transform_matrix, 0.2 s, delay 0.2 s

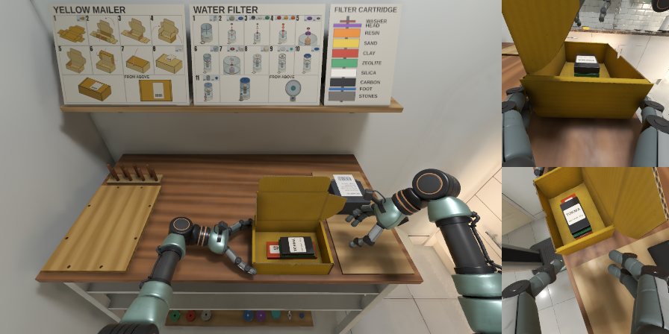R 497 -297 999, 5 51 -86, 94 -33 -13, 68, tips 0 -43 145, 12 42 147, -12 42 147. L 510 -10 900, -3 -96 -28, -100 3 0, 126, tips 0 84 140, 12 -81 142, -12 -79 143. Base. Head 0 41. Camera 138 -1 1563, 75 0 -66, 0 -100 0
right matrix: 0.350 0.935 0.053 0.497 0.798 -0.327 0.506 -0.297 0.491 -0.135 -0.861 0.999; gripper: 0.068; thumb: 0.000 -0.043 0.145; index: 0.012 0.042 0.147; middle: -0.012 0.042 0.147
left matrix: -0.011 -1.000 -0.027 0.510 -0.275 0.029 -0.961 -0.010 0.961 -0.004 -0.276 0.900; gripper: 0.126; thumb: 0.000 0.084 0.140; index: 0.012 -0.081 0.142; middle: -0.012 -0.079 0.143
base: 0.000 0.000 0.000
head: 0.000 0.720

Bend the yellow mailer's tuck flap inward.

right matrix: 0.750 0.661 -0.019 0.508 0.505 -0.554 0.662 -0.299 0.427 -0.506 -0.749 1.021; gripper: 0.066; index: 0.012 0.041 0.147
left matrix: -0.009 -1.000 -0.028 0.510 -0.275 0.029 -0.961 -0.010 0.961 -0.001 -0.275 0.900; thumb: 0.000 0.055 0.149; index: 0.012 -0.067 0.147; middle: -0.012 -0.049 0.151
